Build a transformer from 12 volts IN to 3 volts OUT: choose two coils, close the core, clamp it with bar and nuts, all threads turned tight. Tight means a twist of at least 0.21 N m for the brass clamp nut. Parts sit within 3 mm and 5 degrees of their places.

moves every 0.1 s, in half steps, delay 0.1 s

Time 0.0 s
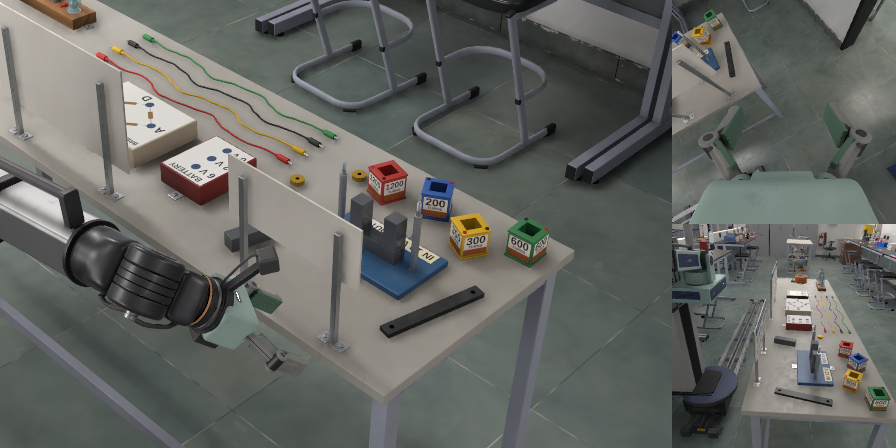C536 R493737513570563532533511406096e435705512

hold
B500495500
B500484500
B500474500
B500473500
B500484500
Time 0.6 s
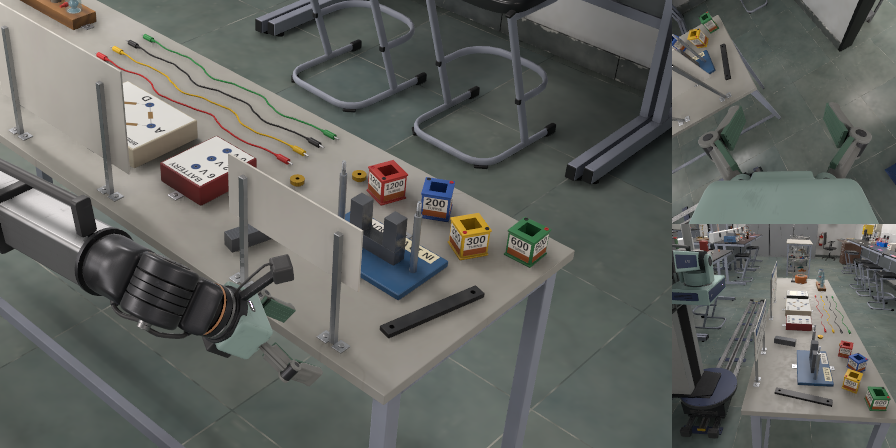C536 R497737509571563532533511406096e439705508

hold
hold
hold
hold
hold
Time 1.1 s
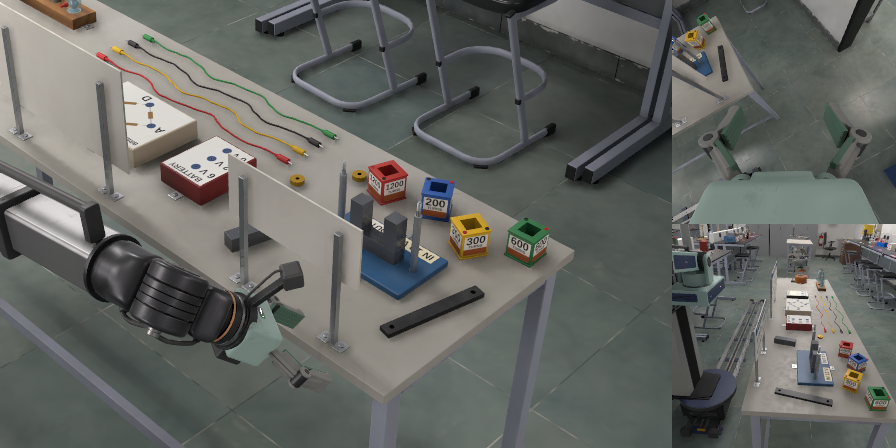C536 R500737506570563532533511406096e442705505

R509502521486488500500
R520506544470474500500
R535510576451456499500
R542512597437440498500
R550514612429428498500
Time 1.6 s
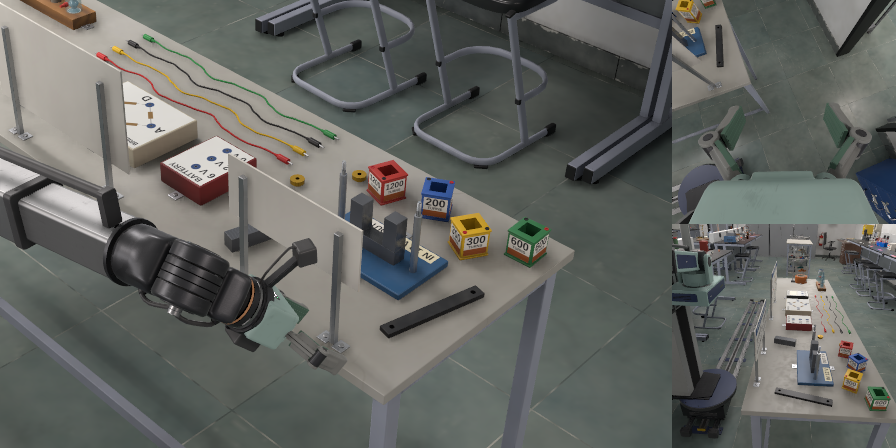C536 R504738515565569531549493413096e446703511

R553516622425420498500
R556516626425414498500
R556516626425410500500
R556516626427408500500
R556516626432406501500
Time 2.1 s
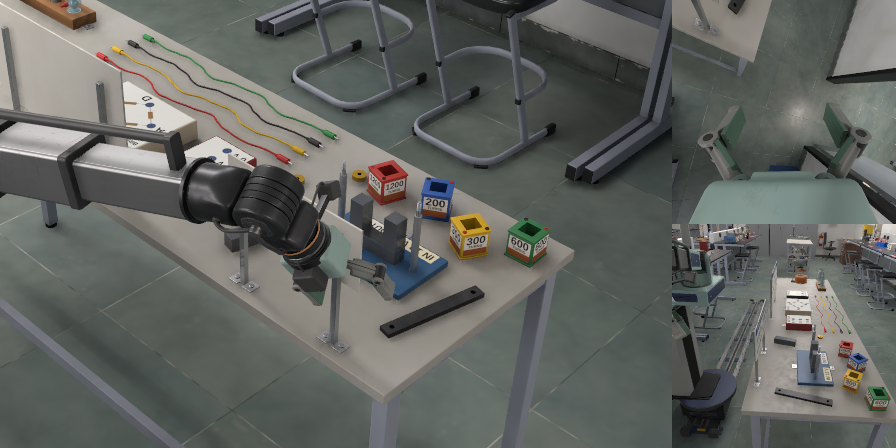C536 R514741539550583524585459466096e464699537

R556516626434406503500
R556514626436404505500
R556514626436404507500
R557514625439402508482
R557516625439402510500
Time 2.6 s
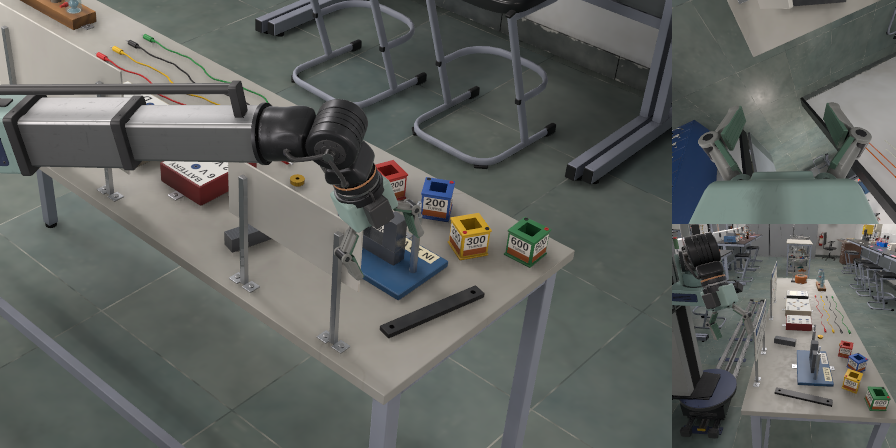C536 R526745567535593509579465550096e483697569

R557516623441400514500
R556514626442400516500
R557514625444402518500
R557514625444402522500
R557516625443402524500
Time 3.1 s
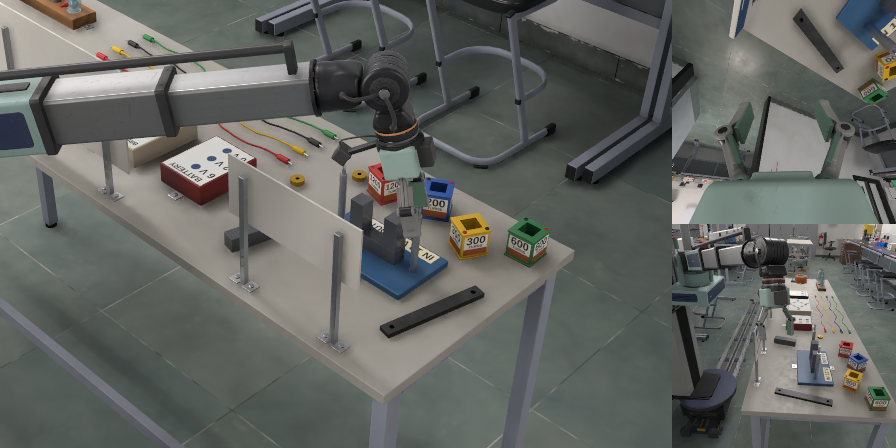C536 R540748597525596486513511599078e500698603

R558514627443402528500
R558514629442404530500
R560514629442406534500
R562516629442408536500
R562514629441410540500
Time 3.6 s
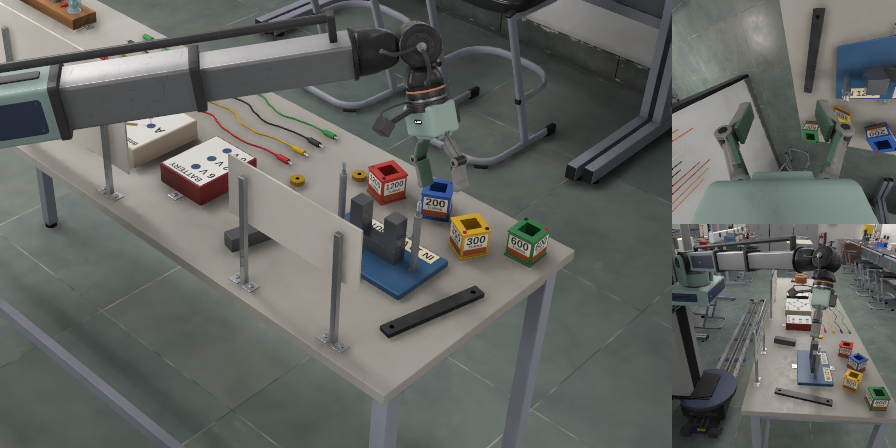C536 R553752625523590462441544567078e514703640

R560514631439412545500
R560524631438414549500
R560540627440420551500
R551570610446432548500
R543598591454446545500
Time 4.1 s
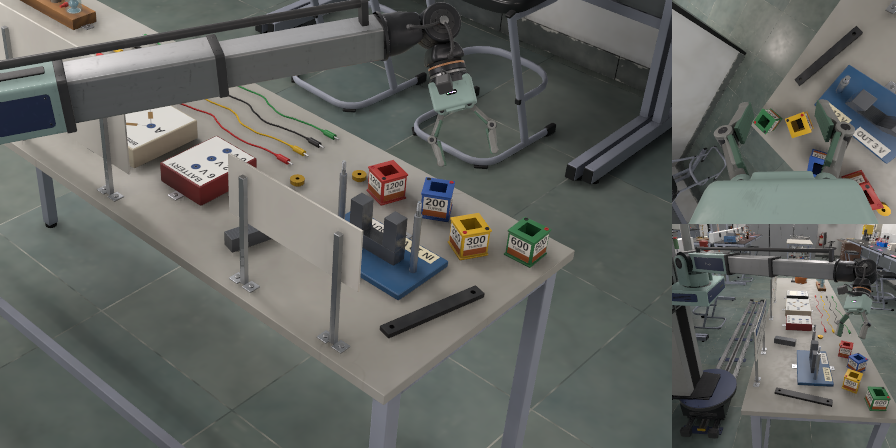C536 R566757654526575440405530496078e526714677

R529618563465462537500
R518620540476476530500
R509606519487488520500
R503582508494494513500
R500550502
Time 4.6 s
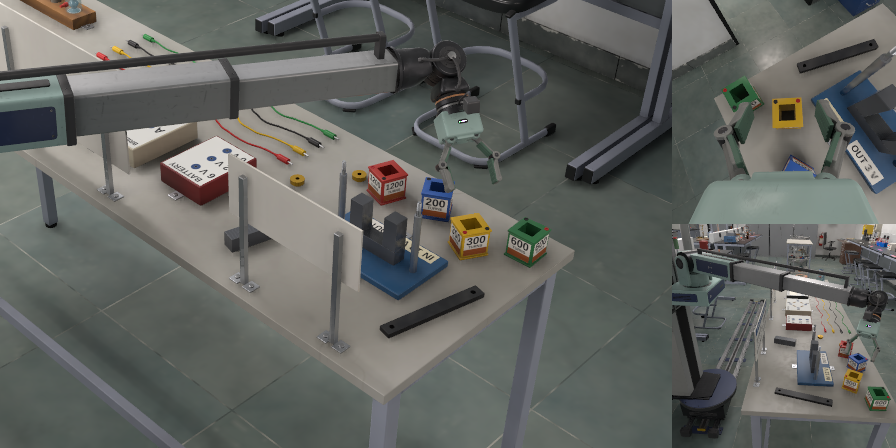C536 R571781665524567430405502469078e534740696

hold
hold
hold
hold
R500516498
R498532498
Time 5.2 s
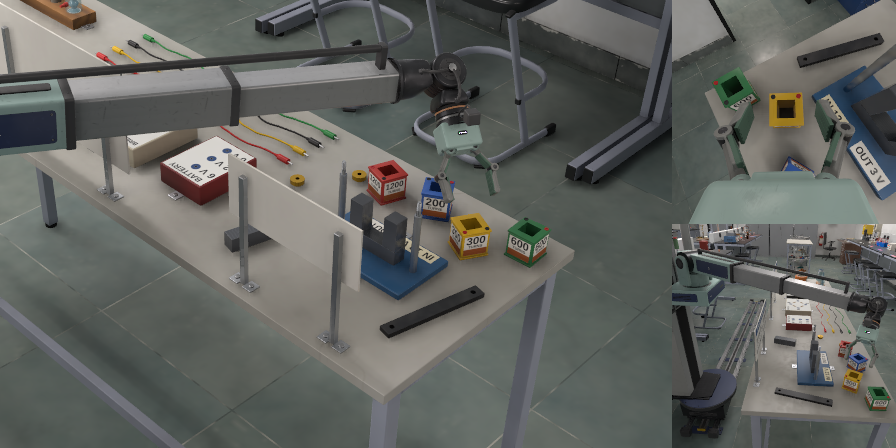C536 R571786665524567430405500469078e534746697

R498550498500502502500
R498556498
R500558498
R500554500
R500544500
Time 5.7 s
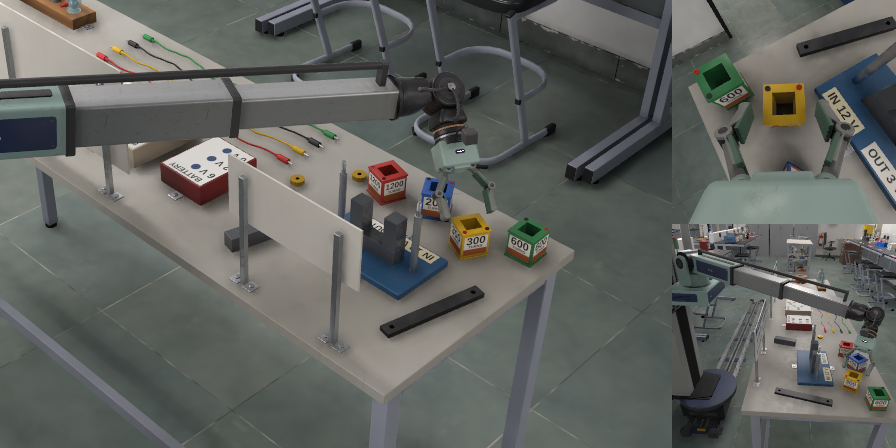C536 R571797665523567429405500469078e535754696

R500530500
hold
R500508500
hold
R500500500500500500460
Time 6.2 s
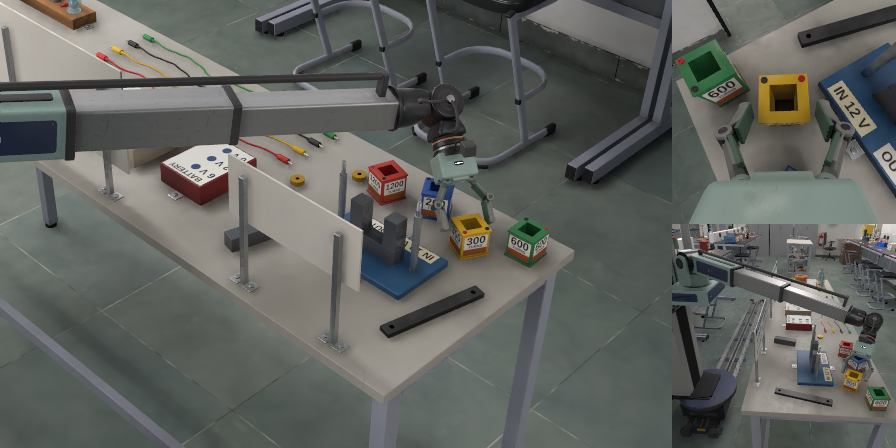C536 R571802665523567429405500469078e535760696

R500500500500500500460
R500500500500500500460
R500500500500500500460
R500500500500500500490
R500500500500500500490
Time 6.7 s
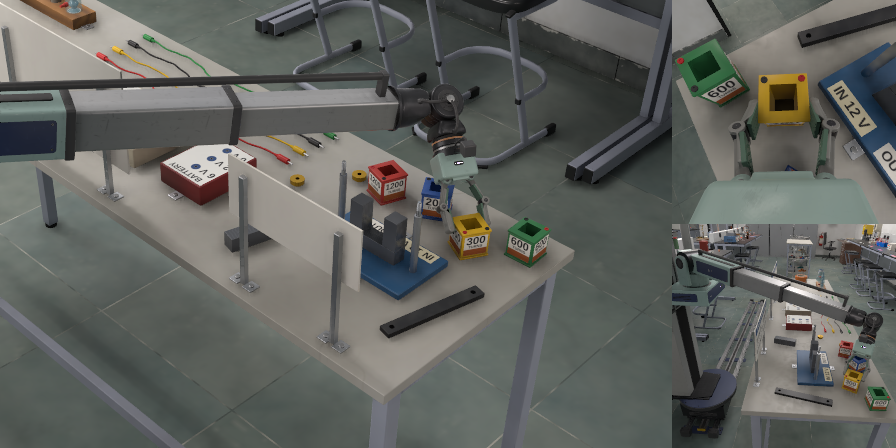C536 R571802665523567429405500469057e535760696

R500500500500500500490
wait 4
R498474500
R496444501500498500500
R484404500500496500500
R470380500500492498500
R443374500498486498500
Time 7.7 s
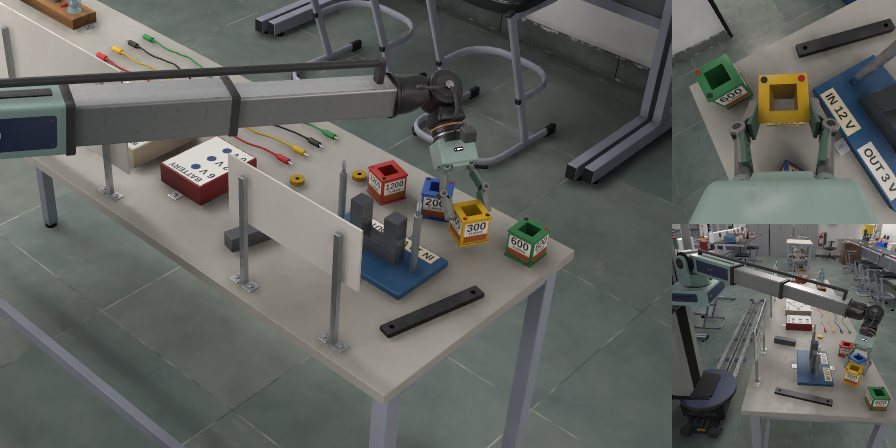C536 R570794665523567430405500468057e534753696

R419382499498478498500
R391406499498470500500
R373432499500466500500
R361458499500462500500
R357476499500460500500
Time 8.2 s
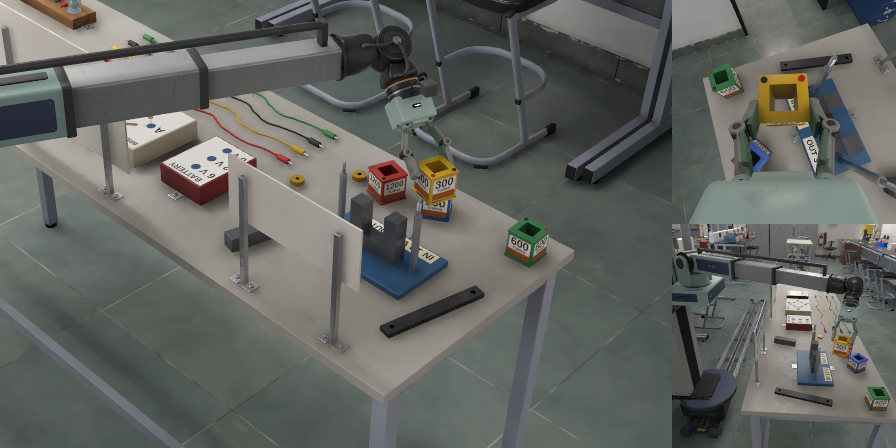C536 R549770665537567436413500450057e509733692

R361492499498462500500
R373504501498466500500
R403518499500474500500
R435526499500482500500
R468522500
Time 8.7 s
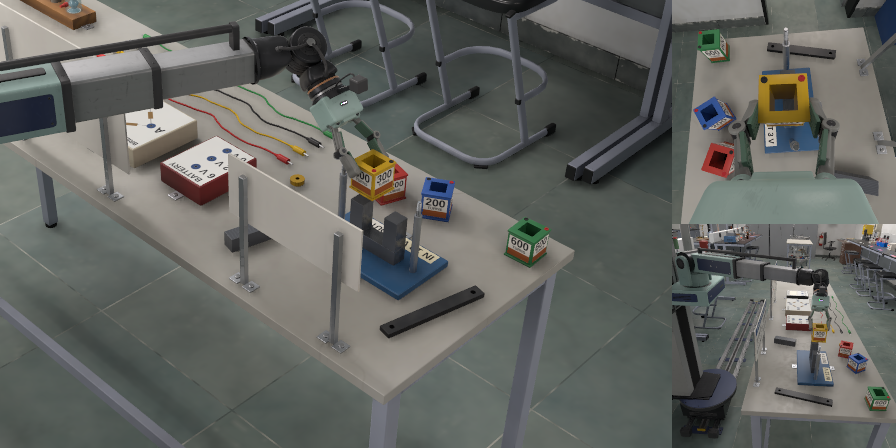C536 R522770664552567448429500429057e471731684

hold
hold
hold
R500500500
R498504498
R498508498
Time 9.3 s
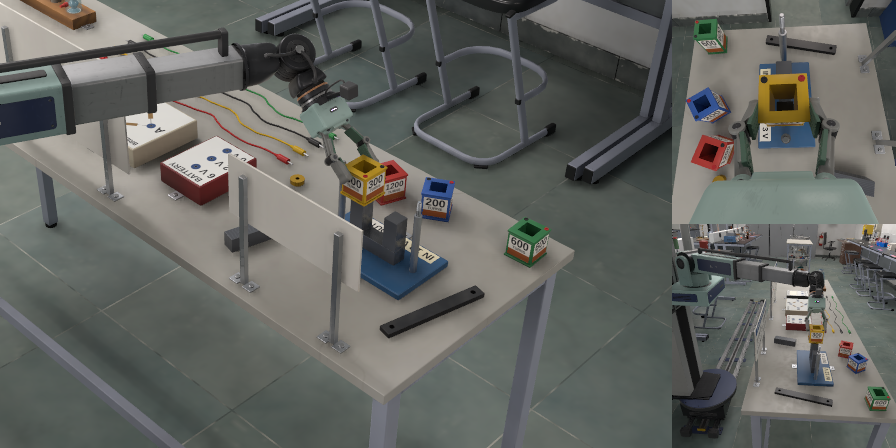C536 R519773664553567449431500428057e466734683

R498510500
R500512500
R500514500
R500518500
R500520500
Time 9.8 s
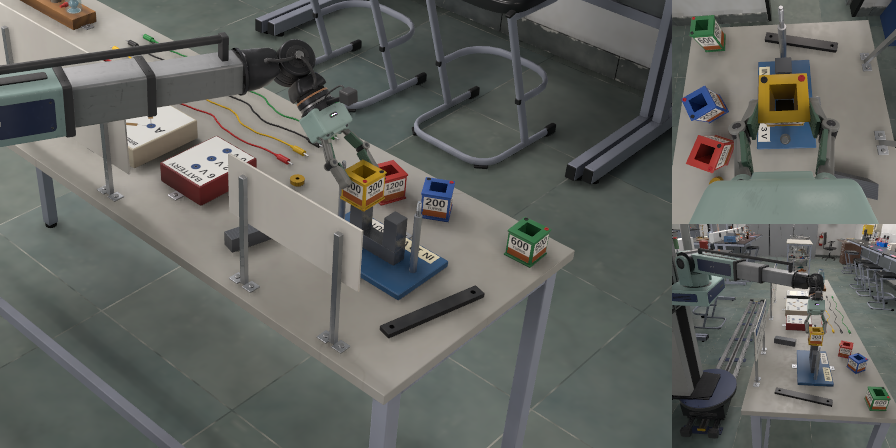C536 R519776664554567449431500428057e466736683

R498526500
R498532500
R498538500
R500544500
R500542500
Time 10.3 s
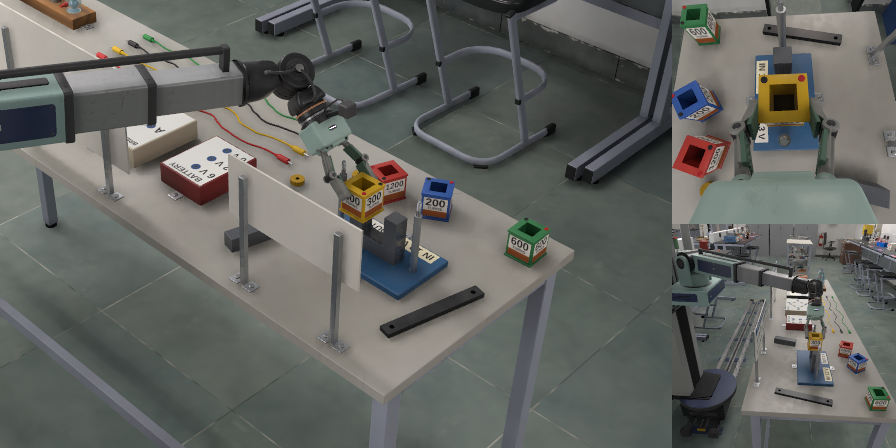C536 R519783664554567449431500428057e466742683

R500536500
R498528500
R498522500
R500514500
hold
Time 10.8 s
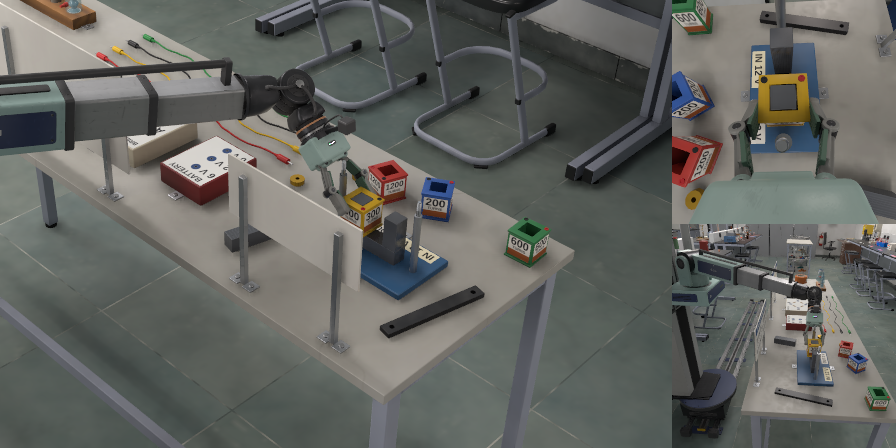C536 R519790664554567449431500428057e466749683

R500502500
hold
hold
R500502500500500500512
hold
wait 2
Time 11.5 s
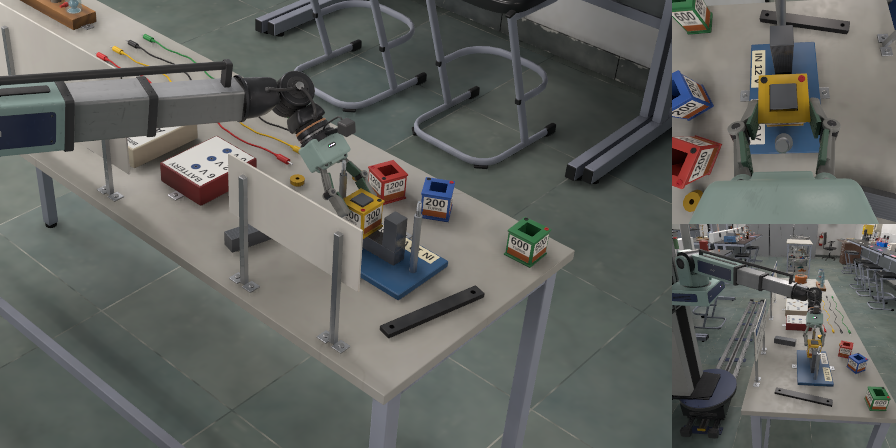C536 R519791664554567448431500428065e466750683

R498488500
R498468500
R500438500
R500410500
R503390506
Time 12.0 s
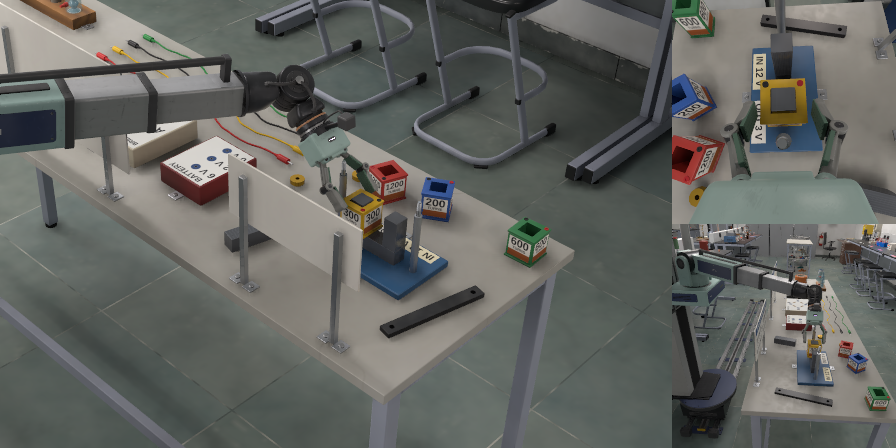C536 R519786664554567449431500428069e466746683

R506376515502504500500
R520392540502510502500
R536432570502518502500
R547488594503524504508
R550542602503526504500
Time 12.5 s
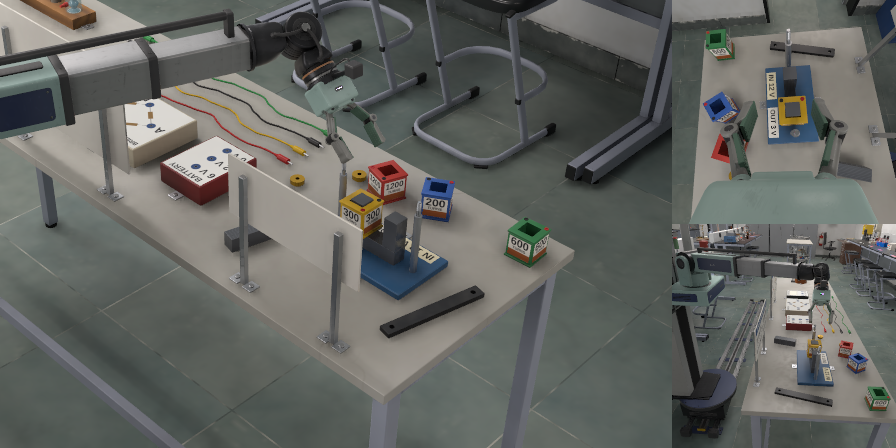C536 R522763670551568447428500431069e470726689

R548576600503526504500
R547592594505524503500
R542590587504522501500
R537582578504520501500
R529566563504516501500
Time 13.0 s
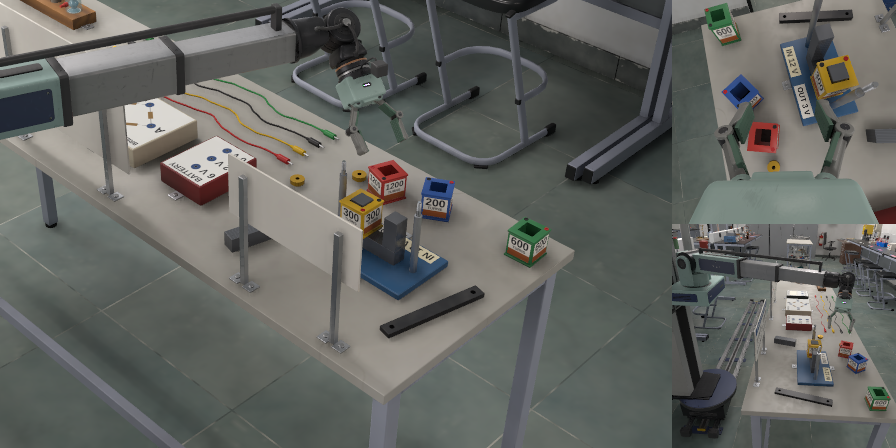C536 R532777692538570440416500446077e489736713

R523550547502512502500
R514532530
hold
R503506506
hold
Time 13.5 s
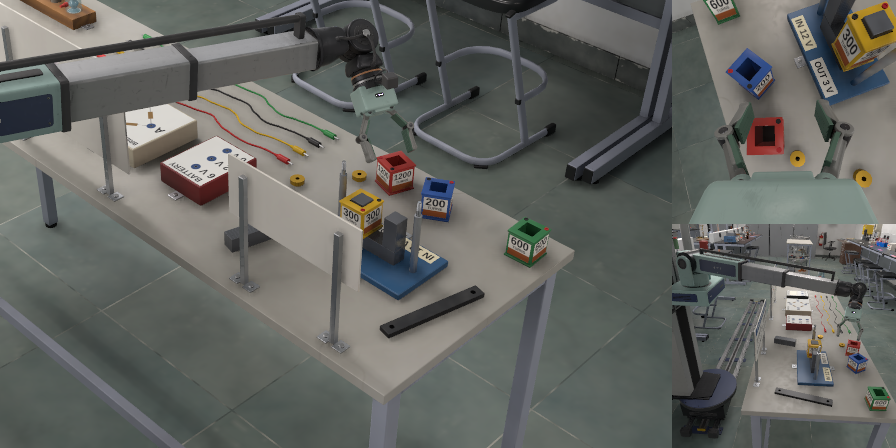C536 R537788702532571438411500453077e497745724

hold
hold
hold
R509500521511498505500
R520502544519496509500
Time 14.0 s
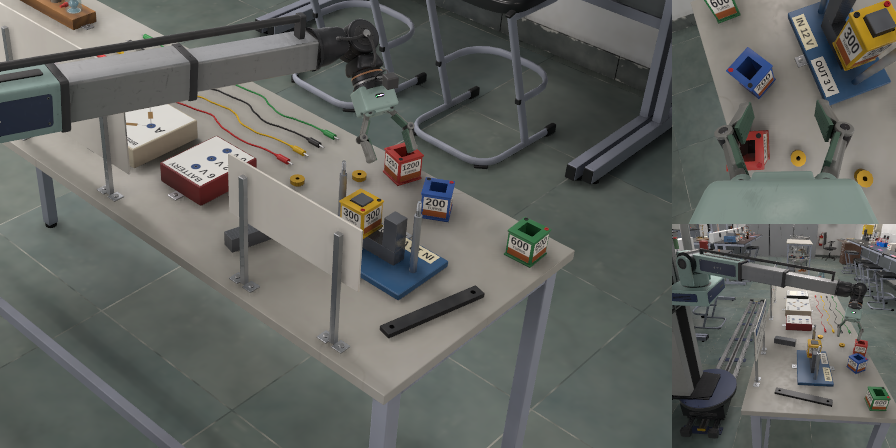C536 R537788702532572438412500453077e497746724

R532502570528492516500
R537504582533490520500
R535502576533490518500
R528502559526494515500
R517502534515496508500
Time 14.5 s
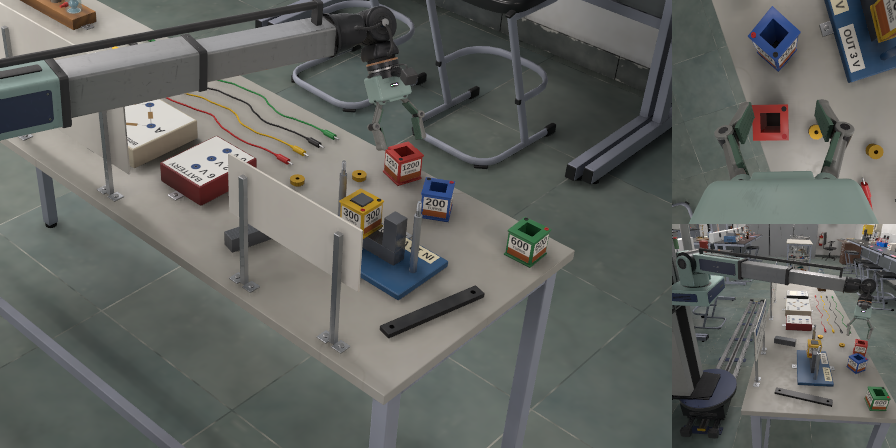C536 R543789715527585455414500449077e506739728

hold
R501500504
hold
hold
R500518502500504500500
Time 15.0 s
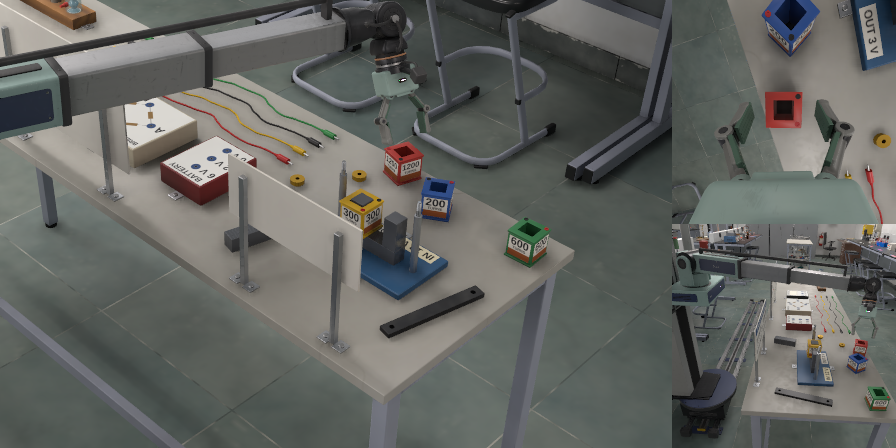C536 R545789720524589461415500447077e510737729

R500536502500508500500
R501554504
R500558502500506500500
R500548502
R500536500
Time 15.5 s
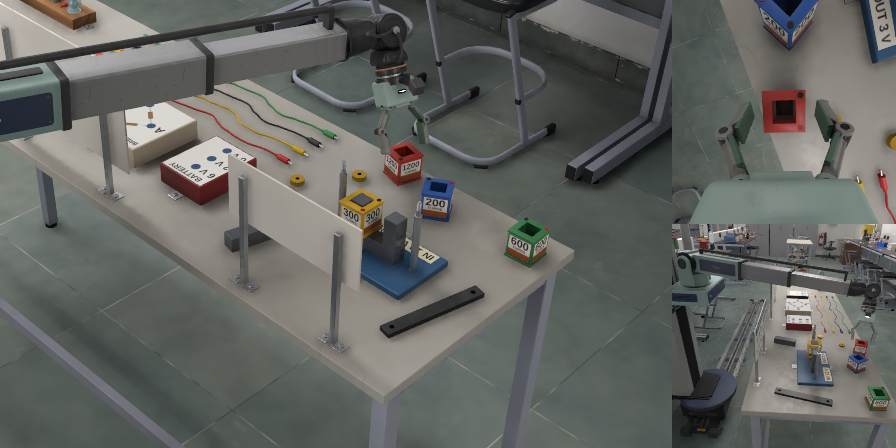C536 R545796720523589460413500450077e511744730

R500522500
hold
hold
R500500500500500500460
R500498500500500500460
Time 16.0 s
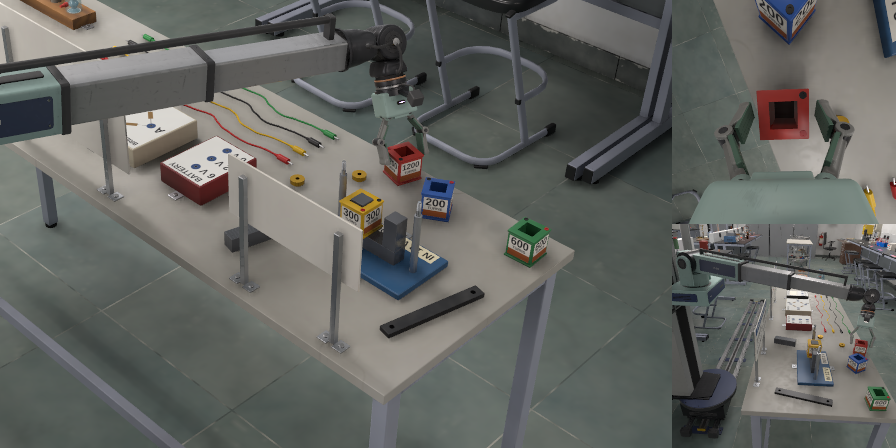C536 R545801720522589460413500451077e511749730

R500498500500500500460
R500500500500500500460
R500500500500500500490
R500500500500500500490
R500500500500500500490
